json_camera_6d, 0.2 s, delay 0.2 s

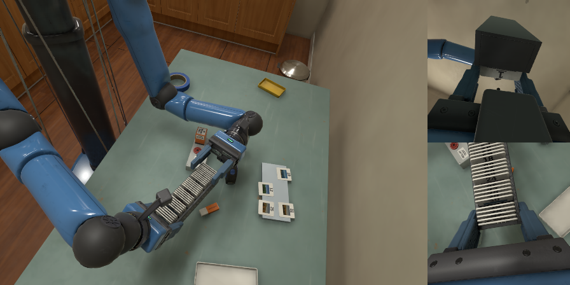R -114 180 612, 29 12 95, 78 54 -30, 62. L -22 73 660, -60 59 -55, 79 53 -31, 58. Base. Camera 773, 11 -61 -79
{"right": {"position": [-0.114, 0.180, 0.612], "rotation": [0.550, -0.833, -0.062, 0.784, 0.541, -0.305], "gripper": 0.062}, "left": {"position": [-0.022, 0.073, 0.660], "rotation": [-0.107, 0.617, 0.779, 0.793, 0.526, -0.308], "gripper": 0.058}, "base": [0.000, 0.000, 0.000]}

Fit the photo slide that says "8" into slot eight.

{"right": {"position": [-0.114, 0.180, 0.612], "rotation": [0.549, -0.833, -0.067, 0.784, 0.541, -0.305], "gripper": 0.052}, "left": {"position": [-0.021, 0.066, 0.651], "rotation": [-0.101, 0.619, 0.779, 0.794, 0.522, -0.312], "gripper": 0.055}, "base": [0.000, 0.000, 0.000]}
